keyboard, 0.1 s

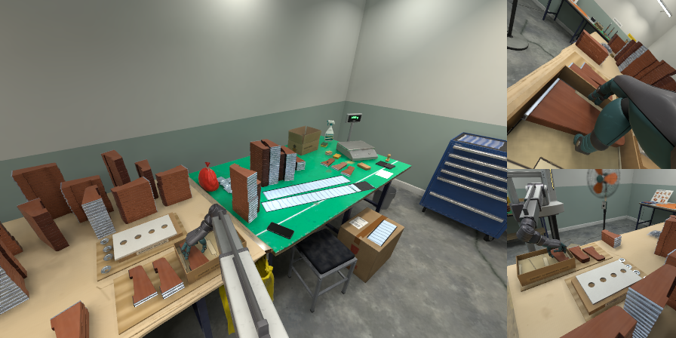R -288 825 664, -14 98 -10, -83 -17 -53, 67, tips 15 6 122, 24 89 123, 6 88 123, -8 31 77, -18 32 68. Base. Camera 904, 0 48 88, 100 0 0

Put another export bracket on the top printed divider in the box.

> d1 r1 w1 k2 j3
